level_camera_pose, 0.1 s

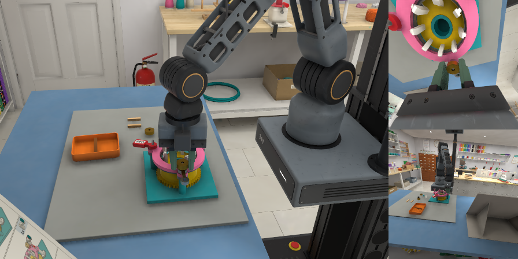R -13 464 640, 0 100 0, 100 0 1, 25. Base. Camera 573, 1 52 86, 100 -3 0
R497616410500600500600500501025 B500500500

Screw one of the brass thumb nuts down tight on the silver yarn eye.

R497616410500600501586500449000
